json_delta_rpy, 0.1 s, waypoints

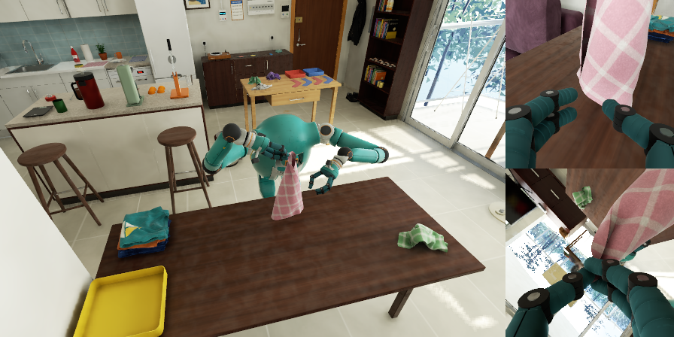R 535 -152 401, 16 87 -47, -64 -28 -72, 0, tips 0 -3 144, 12 2 146, -12 8 146. L 503 9 168, 43 -80 -42, -88 -47 0, 26, tips 0 22 145, 12 -21 147, -12 -21 147. Base. Camera 1374 -432 959, -81 14 -58, 20 98 -5

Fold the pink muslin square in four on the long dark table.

{"right": {"position": {"x": -0.8, "y": 0.4, "z": 1.1}, "thumb": {"thumb_x": 0.0, "thumb_y": 8.9, "thumb_z": -4.5}, "index": {"index_x": 0.0, "index_y": -6.4, "index_z": -2.9}, "middle": {"middle_x": 0.0, "middle_y": -8.2, "middle_z": -3.0}}, "left": {"position": {"x": 0.7, "y": 0.8, "z": -0.1}, "rotation": {"roll": 0.1, "pitch": 0.1, "yaw": -0.6}, "thumb": {"thumb_x": 0.0, "thumb_y": 0.2, "thumb_z": 0.6}, "index": {"index_x": 0.0, "index_y": -1.0, "index_z": -0.3}, "middle": {"middle_x": 0.0, "middle_y": 0.1, "middle_z": 0.6}}, "base": {"forward": 0.0, "left": -0.5, "turn_left": 0.0}}
